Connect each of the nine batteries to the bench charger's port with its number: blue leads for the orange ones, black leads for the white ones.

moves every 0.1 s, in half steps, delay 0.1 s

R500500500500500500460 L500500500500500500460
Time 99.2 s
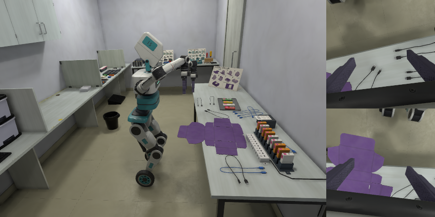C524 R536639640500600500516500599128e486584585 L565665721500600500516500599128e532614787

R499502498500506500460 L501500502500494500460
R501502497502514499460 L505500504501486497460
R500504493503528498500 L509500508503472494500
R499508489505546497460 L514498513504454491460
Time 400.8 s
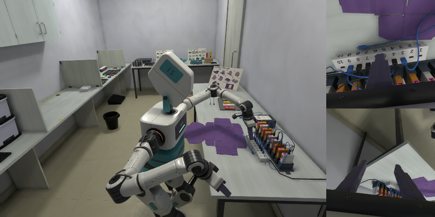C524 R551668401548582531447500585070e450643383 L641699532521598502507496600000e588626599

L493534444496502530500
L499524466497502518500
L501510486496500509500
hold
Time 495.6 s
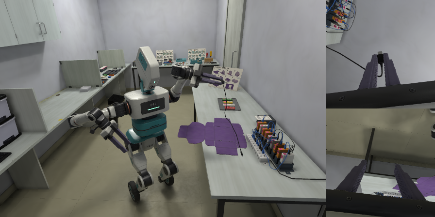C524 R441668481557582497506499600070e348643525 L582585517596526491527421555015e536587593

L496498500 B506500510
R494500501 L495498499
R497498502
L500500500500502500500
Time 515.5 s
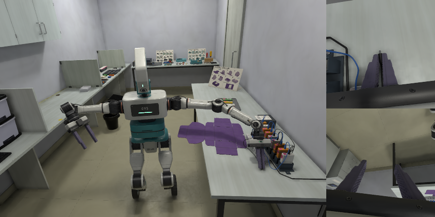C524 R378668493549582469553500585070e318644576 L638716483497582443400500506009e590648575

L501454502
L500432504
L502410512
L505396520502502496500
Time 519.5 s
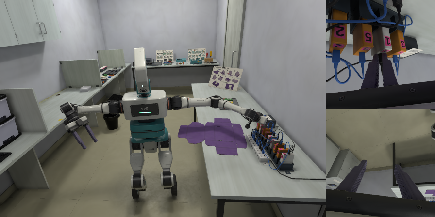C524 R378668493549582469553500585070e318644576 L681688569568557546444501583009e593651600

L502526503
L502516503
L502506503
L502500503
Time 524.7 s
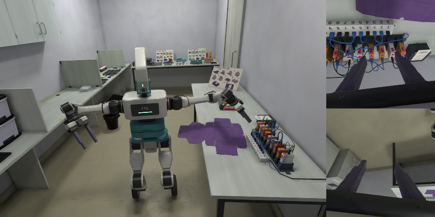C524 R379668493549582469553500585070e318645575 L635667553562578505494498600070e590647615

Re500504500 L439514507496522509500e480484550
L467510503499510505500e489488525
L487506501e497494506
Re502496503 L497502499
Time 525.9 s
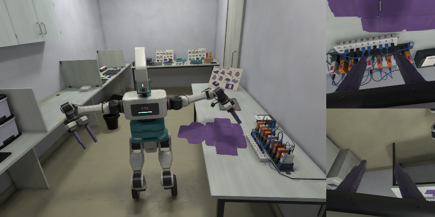C524 R379668493549582469553500585070e318645575 L624670555557582495508500600070e586644627

hold
hold
hold
hold
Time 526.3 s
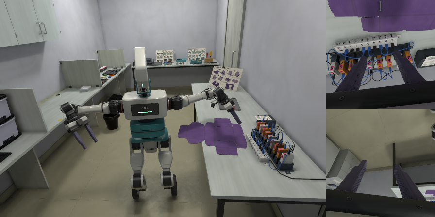C524 R379668493549582469553500585070e318645575 L624670555557582495508500600070e586644627

done
